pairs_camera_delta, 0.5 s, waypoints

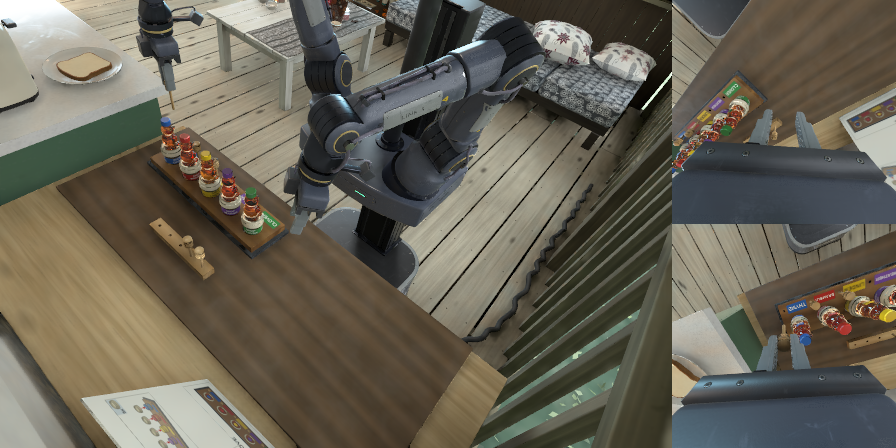R -404 -341 961, -13 64 76, 56 68 -48, 18. L -75 -9 759, -33 63 71, 7 76 -64, 34. Base. Camera 1577, 13 -64 -75

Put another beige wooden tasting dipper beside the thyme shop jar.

R: position x=-13 y=+65 z=+78 rotation rx=-0.1 ry=-0.1 rz=+0.0 grip=-6 | L: position x=+0 y=+1 z=-1 | base forward=+0 left=+0 turn_left=+0.0
